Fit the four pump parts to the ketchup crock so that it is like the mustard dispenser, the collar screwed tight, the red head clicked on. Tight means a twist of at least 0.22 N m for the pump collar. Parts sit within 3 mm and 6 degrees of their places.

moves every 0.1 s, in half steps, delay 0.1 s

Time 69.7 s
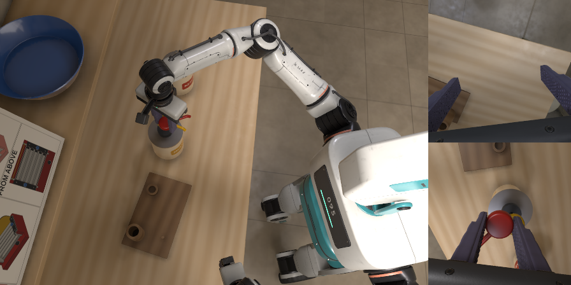C569 R476737358500600499420500560040e540687396 L522736238500600500528500404128e574684185

R505494600501530498500
R505502600502530501500
R505510602502528501500
R505514602501528498500
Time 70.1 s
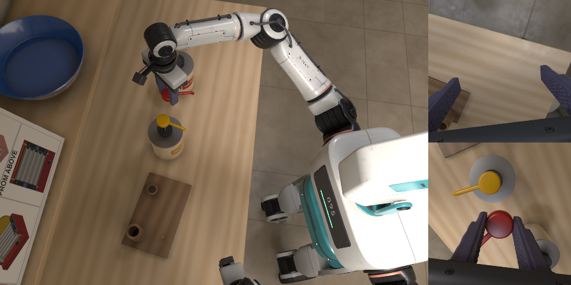C569 R477736380500600499436500577040e546689405 L522736238500600500528500404128e574684185

R505516600501528498500
R505518600502528501500
R505518600502528501500e517512522
R505516600502528501500e513508514
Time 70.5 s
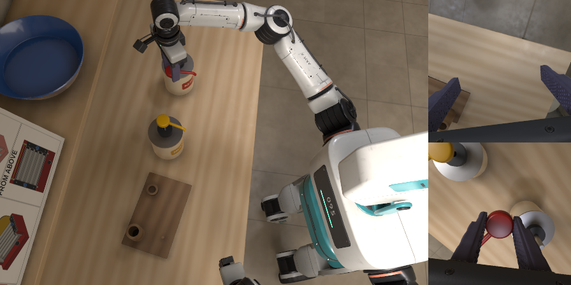C569 R478740403500600499454501589040e550694411 L522736238500600500528500404128e574684185

R503516599502528501500e506512510
R503518594502526501500e499510506
R503526571503518499500
R502530540503510499500
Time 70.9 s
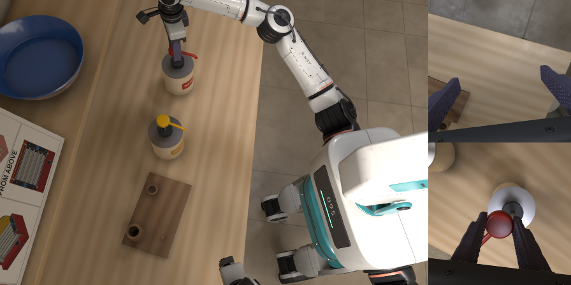C569 R479744424500600499473501596040e551696412 L522736239500600500528500404128e574684185

R502520517
R500506504500502500500
hold
hold
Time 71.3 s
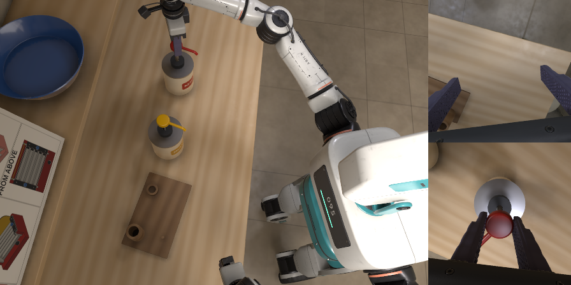C569 R479748427500600500476500597040e551697413 L522736239500600500528500404128e574684185

R498508499
R497518498
R499520497499500502500
R499516497
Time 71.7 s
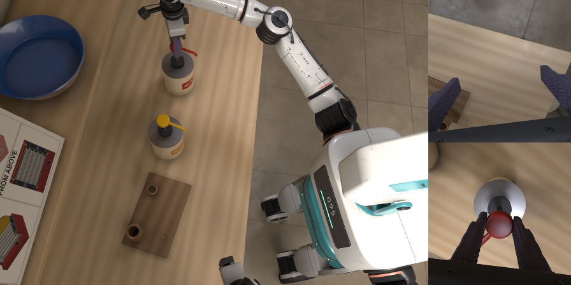C569 R479750427500600500476500597040e551699413 L522736239500600500528500404128e573684185

R500508500
hold
hold
R499512502
R499520502
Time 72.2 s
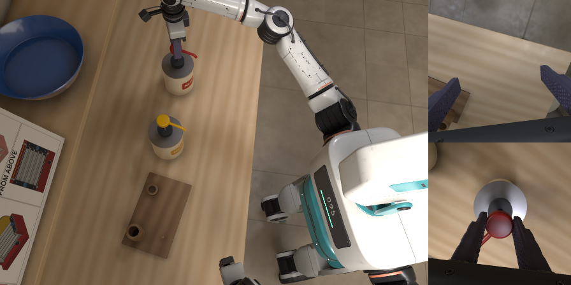C569 R479751427499600500476500597040e551699414 L522736238500600500528500404128e573684185

R500524500
R502528501
hold
R499520502
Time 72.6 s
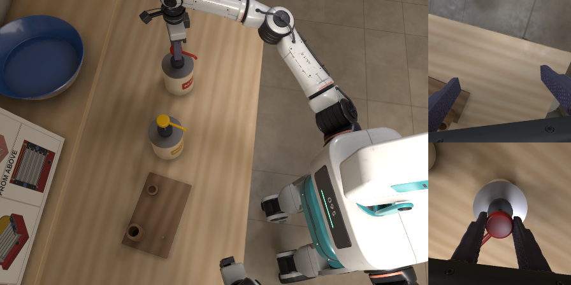C569 R479753427499600500476500597040e552700415 L522736238499600500528500404128e573684185

hold
hold
R501510503
R501504503499500497524
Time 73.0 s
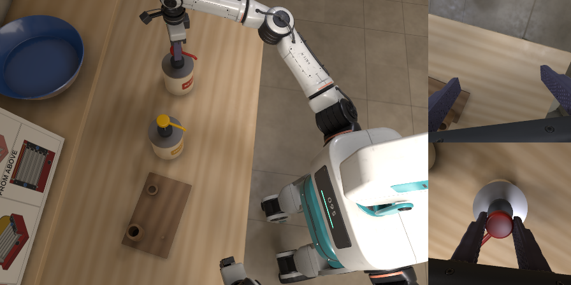C569 R479753427499600500476500597040e552700415 L522736238499600500528500404128e574684185

R499502502
R500502500
hold
hold
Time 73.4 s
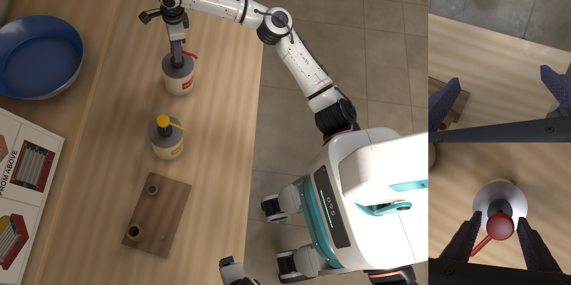C569 R479753427500600500476500597064e551700414 L522736238500600500528500404128e574684185

hold
R500496500
R500480500
R503460499502500501511
R513440498
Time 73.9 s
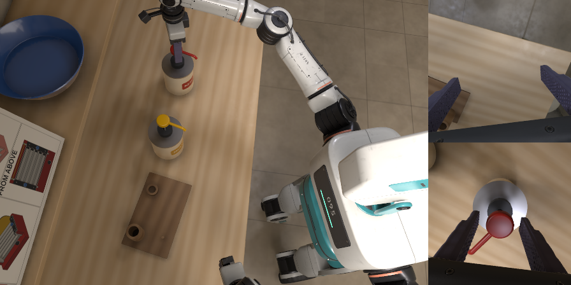C569 R479750427500600500476500597064e551698414 L522736239500600500528500404128e573684186

R525430496500500500529
R540432495e527476509
R551442495500500500517
R550462494
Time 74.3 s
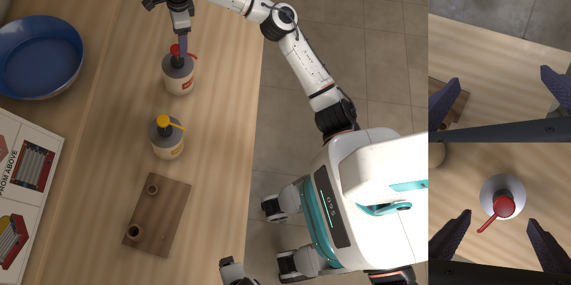C569 R486736426499600500476500597096e557694416 L522736238500600500528500404128e573684186

R540484495
R520496498499500497500
R505500499
hold
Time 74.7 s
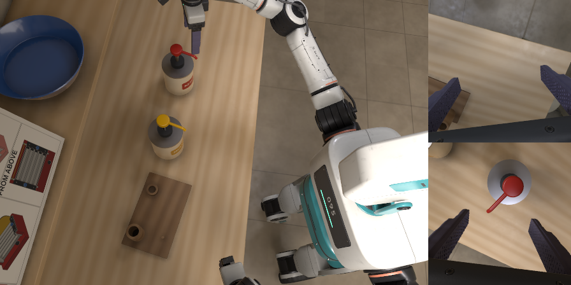C569 R492732425499600500476500597096e561696419 L522736239500600500528500404128e573684185

hold
hold
hold
hold
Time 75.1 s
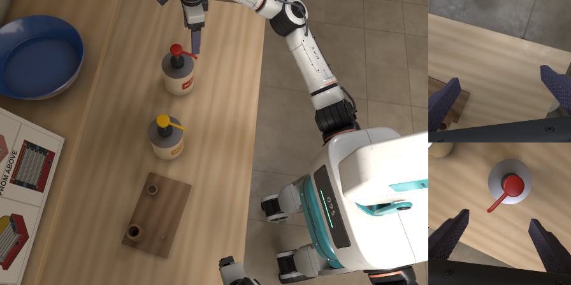C569 R492732425500600500476500597096e561695419 L522736239500600500528500404128e573684185

hold
hold
hold
hold
